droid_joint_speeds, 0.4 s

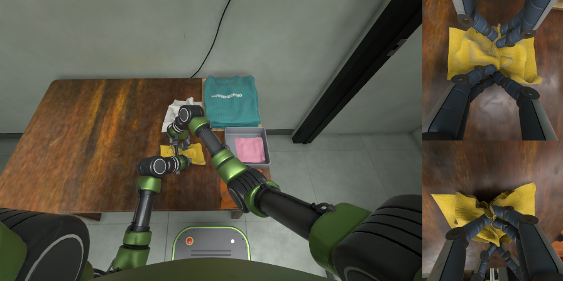R joints -32 27 67 35 -77 119, 530 138 54, -5 -3 -100, 3 -100 3, 0, tips 0 -7 145, 12 6 146, -12 5 147. L joints -6 -18 117 37 -68 83, 456 137 59, 49 5 -87, 5 -100 -3, 0, tips 0 8 146, 12 -4 148, -12 -3 147. Torso joints 621. Base. Head 0 60. Camera 100 1 859, 50 0 -87, 0 -100 0

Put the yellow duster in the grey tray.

[0.00, 0.00, 0.03, 0.00, -0.03, 0.02, 1.00, 0.000, 0.000, 0.000, 0.000, 0.000, 0.000, 0.000, 0.000, 0.000, -0.01, 0.00, 0.02, -0.02, 0.01, 0.04, 1.00, 0.000, 0.000, 0.000, 0.000, 0.000, 0.000, 0.000, 0.000, 0.000, 0.000, 0.000, 0.000, 0.000, 0.00, 0.00]
